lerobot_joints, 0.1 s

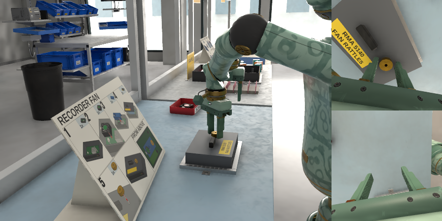R joints 121 65 -106 128 -114 106 -53, 385 -275 1004, -1 0 -100, -99 16 1, 68. L joints 124 -1 -122 93 137 -70 134, 439 -37 946, 0 -1 -100, 59 -81 0, 40. Torso joints 292. Camera 449 990 1350, 14 -94 -30, -99 -14 -3
{"right_j1.pos": 121.2, "right_j2.pos": 65.4, "right_j3.pos": -106.4, "right_j4.pos": 128.5, "right_j5.pos": -114.0, "right_j6.pos": 106.3, "right_j7.pos": -52.8, "right_grip.pos": 62, "left_j1.pos": 124.1, "left_j2.pos": -1.0, "left_j3.pos": -121.7, "left_j4.pos": 92.8, "left_j5.pos": 137.0, "left_j6.pos": -69.8, "left_j7.pos": 134.3, "left_grip.pos": 36, "t1.pos": 291.6}

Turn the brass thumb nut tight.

{"right_j1.pos": 121.2, "right_j2.pos": 65.4, "right_j3.pos": -106.4, "right_j4.pos": 128.5, "right_j5.pos": -114.0, "right_j6.pos": 106.3, "right_j7.pos": -52.8, "right_grip.pos": 62, "left_j1.pos": 124.2, "left_j2.pos": -1.0, "left_j3.pos": -121.7, "left_j4.pos": 92.8, "left_j5.pos": 137.1, "left_j6.pos": -69.8, "left_j7.pos": 134.7, "left_grip.pos": 36, "t1.pos": 291.6}
